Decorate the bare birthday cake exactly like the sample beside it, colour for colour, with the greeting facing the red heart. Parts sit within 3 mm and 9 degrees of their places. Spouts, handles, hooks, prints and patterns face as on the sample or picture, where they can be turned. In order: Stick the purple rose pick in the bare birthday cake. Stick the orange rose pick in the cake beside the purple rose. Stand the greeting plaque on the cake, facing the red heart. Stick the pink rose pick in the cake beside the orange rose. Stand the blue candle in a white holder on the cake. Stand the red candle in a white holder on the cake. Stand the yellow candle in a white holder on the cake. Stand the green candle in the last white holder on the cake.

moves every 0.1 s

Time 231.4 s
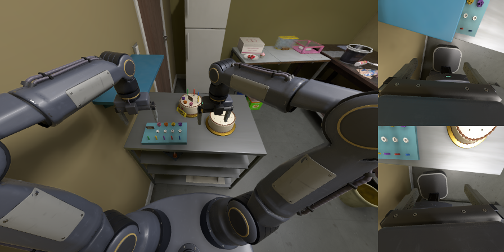C551 R524612341500600500599500513110e566540276 L448604334500600500599500513110e424539259

R500499499 L500499499
B500498504
B498492515
B497485531
B495477546
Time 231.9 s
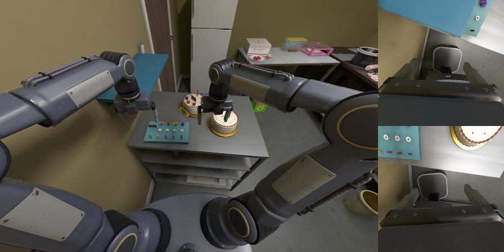C551 R524612341500600500599500513110e566540275 L448604334500600500599500513110e424539261

B495471558
B494466567
B494463573
B494462576
B494462576
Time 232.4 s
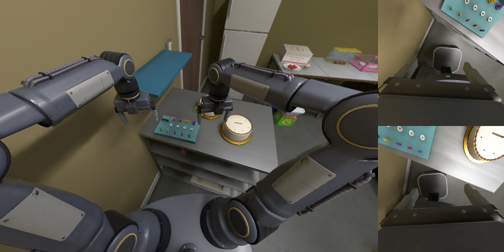C551 R524612341500600500599500513110e565540275 L448604334500600500599500513110e423539262

B494465570
B494469562
B496476548
B497483536
L499500499 B498491520
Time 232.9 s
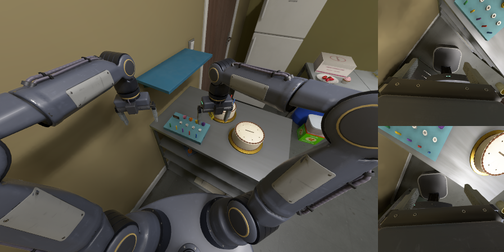C551 R523612341500600500599500513110e565540276 L448604334500600500599500513110e423539260

hold
hold
hold
hold
hold
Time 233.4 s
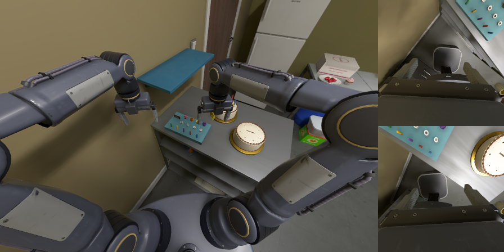C551 R524612341500600500599500513110e566540277 L448604334500600500599500513110e424539259

R500506506500502500460
R500513515500504500460
R500524526500506500460
R500532534500507500500
R500538540501507500500
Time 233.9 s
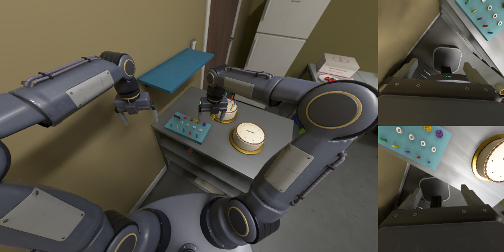C551 R524623353500600499600500505088e563543286 L448604334500600500599500513110e424539259

R500539541501507500460
R500540542501507500460
R500541542501507500469
R500540540501507500500
R500542539501508500500
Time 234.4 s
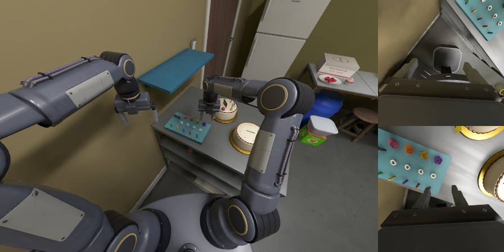C551 R523644374500600499600500492043e555554307 L448604333500600500599500513110e424539259

R500542537501508500500
R500540532501507500500
R500535522501506500500
R500526512501505500500
R500513504
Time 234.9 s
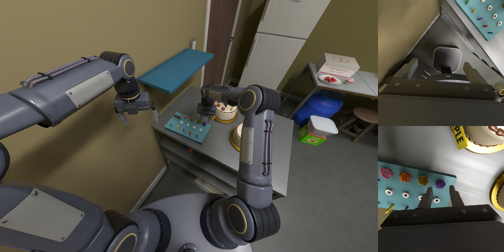C551 R524662386501600500598499481039e550567321 L448604333500600500599500513110e424539259

hold
hold
hold
hold
hold
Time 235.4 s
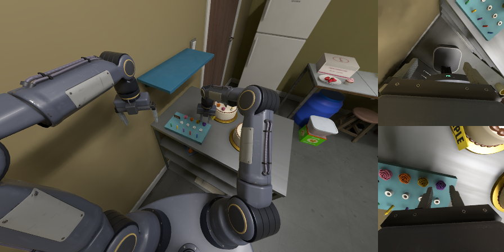C551 R524662387500600500598500481039e550568321 L448604333500600500599500513110e424539259

R500498498
hold
hold
hold
R499511499
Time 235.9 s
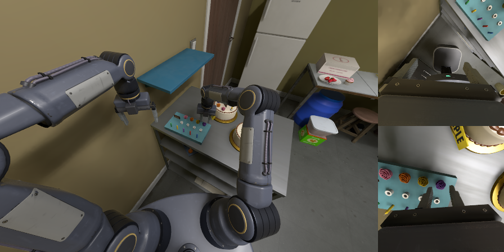C551 R524662386500600500598500481039e550568321 L448604333500600500599500513110e424539259

R499522499500500501500
R500522499
R501513500500500500461
hold
R500501499
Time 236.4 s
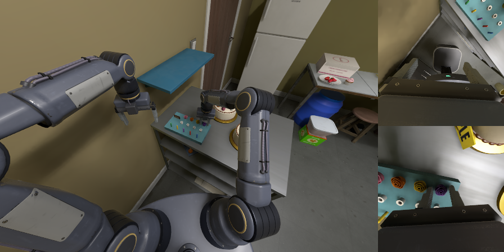C551 R523670386500600500598500481032e549571324 L448604333500600500599500513110e424539259

hold
hold
hold
R500499499
R500495499
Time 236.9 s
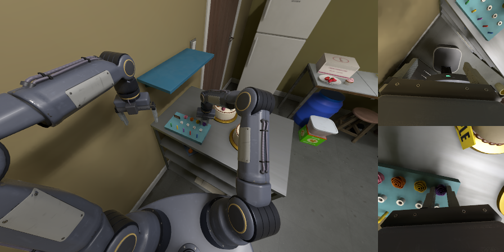C551 R523670386500600500598500481025e549571324 L448604333500600500599500513110e424539259

R500490499
R500485499
R501482499500499500500
R506479497500492500500
R514475495500483500500
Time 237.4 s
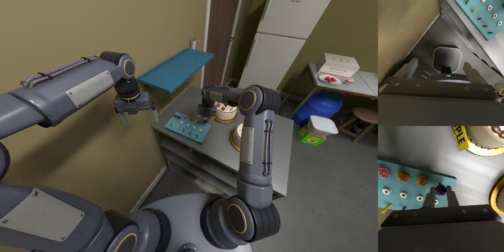C551 R525661386500600500599500489025e551568321 L448604333500600500599500513110e424539259

R529474490500474500500
R543473487500469500500
R552476484500467500500
R553480484500467500500
R554484484500466500500
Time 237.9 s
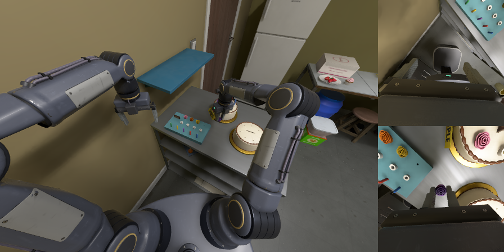C551 R548649380500600501591500542025e566560311 L448604333500600500599500513110e424539259

R556486483499465500500
R555488483500466499500e530496478
R554489483500467499500
R554490483500467500500
R554492484500466500500
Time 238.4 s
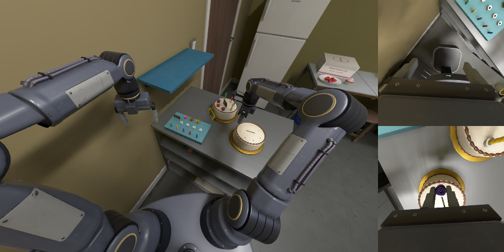C551 R576644371499600500551500586025e580557299 L448604333500600500599500513110e424539259

R555495484500466500500
R556496483500466499500
R552500484500467499500
R543504486500470500500
R527509491500476500500
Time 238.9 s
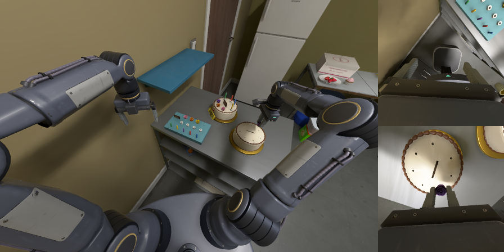C551 R602644364500600500497500600025e589558292 L448604334500600500599500513110e424539259

R514510495500484500500
R503506498500492499500
hold
hold
R499499499
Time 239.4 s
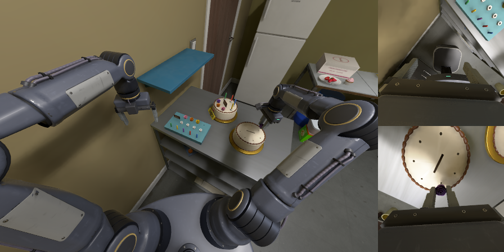C551 R604647364500600500487501599025e591560292 L448604334500600500599500513110e424539259

R499500499
R499504499501500500500
R499508499501499500500
R499509499
R499508499
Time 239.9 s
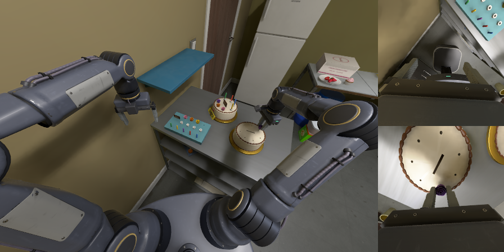C551 R603650364500600500486500599025e592560292 L448604334500600500599500513110e424539259

R499509499
R500511498
R500513499
R499513499
R499509499
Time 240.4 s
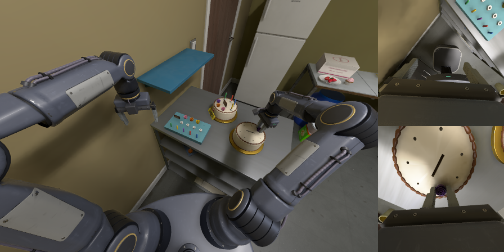C551 R603656364500600500486500599025e593562294 L448604334500600500599500513110e424539259

hold
R499502499500500501500
hold
hold
R500500499500500500515
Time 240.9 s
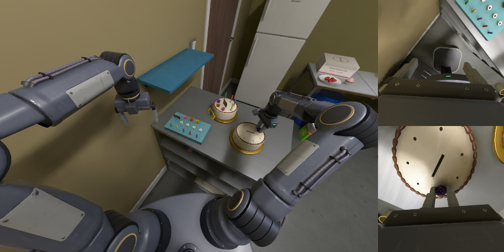C551 R603656364500600500486500599025e593563294 L448604334500600500599500513110e424539259

hold
hold
R499500499
hold
hold
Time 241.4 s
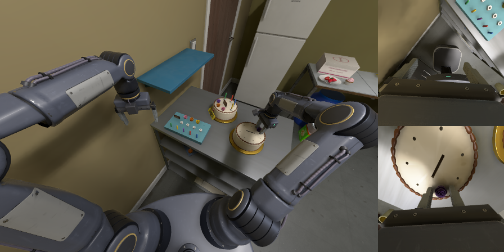C551 R603657364500600500486500599040e593563294 L448604334500600500599500513110e424539259

R500497499
R500494499
R500490499
R499485499
R496483500
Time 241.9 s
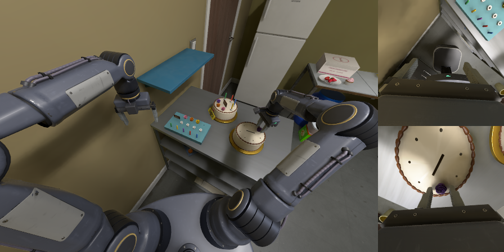C551 R603653364500600500486500599040e592562293 L448604334500600500599500513110e424539259

R483483504500502501500
R468485509500504502500
R453490514500504503500
R446495517500504503500
R442499518499505503500
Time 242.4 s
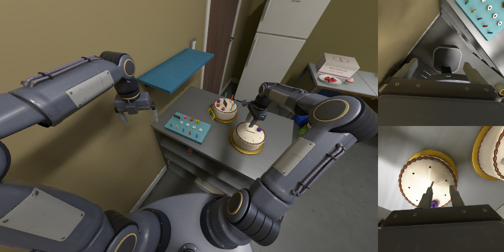C551 R584648370496600500492500600040e588560296 L448604334500600500599500513110e424539259

R442500518500505503500
R442502518500505503500
R443503518500505503500e487510523
R443504518500505504500
R444505518501505504500
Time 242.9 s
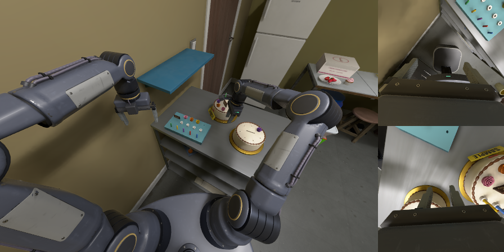C551 R555650380490600500502500600040e580564307 L448604333500600500599500513110e424539259

R442505518501505504500
R444506518500504503500
R444507518500504503500
R444508517501505503500
R444509517501505503500
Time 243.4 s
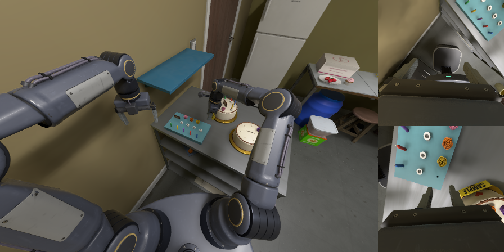C551 R526654389485599502510500599040e567570319 L448604333500600500599500513110e424539259

R445510518501505503500
R446512518501505504500
R451514516501505504500
R465516511501504503500
R479515506501503502500
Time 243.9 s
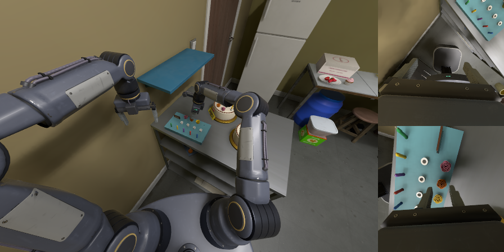C551 R503661397480598504518500598040e552580329 L448604333500600500599500513110e424539259

R492509502
R497503500
hold
hold
R501509499
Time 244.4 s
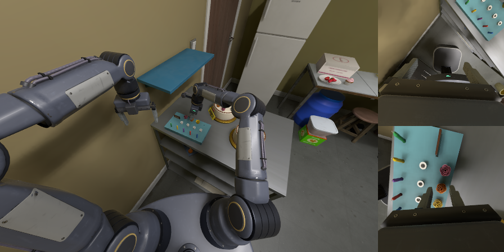C551 R501663398479598504519500598040e551582330 L448604333500600500599500513110e424539259

R502518499
R502520499
R501512499
hold
hold
